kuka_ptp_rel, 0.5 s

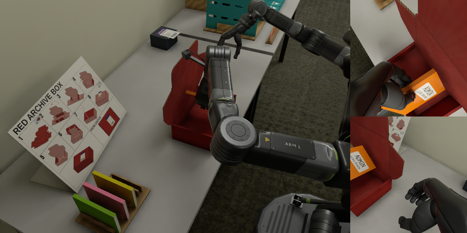R joints 78 53 -42 84 93 -80 11, 578 -271 948, -16 39 -91, 93 38 0, 40, tips 15 20 124, 21 74 125, 4 74 125, -13 75 122, -28 77 110. L joints 111 23 -87 86 93 -91 157, 564 23 945, 16 -65 -74, -5 -76 65, 7, tips 15 -38 124, 21 -60 124, 4 -59 125, -13 -59 121, -28 -59 109. Torso joints 176. Base. Camera 255 804 1647, 35 -63 -69, -89 -46 -3

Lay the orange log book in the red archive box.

R: PTP_REL {A1 0.02, A2 -0.05, A3 -0.02, A4 -0.11, A5 -0.01, A6 -0.01, A7 -0.05}
R: GRIP(39.9)
L: PTP_REL {A1 -4.70, A2 0.97, A3 0.25, A4 -0.68, A5 -1.47, A6 4.85, A7 -1.38}
L: GRIP(0.0)
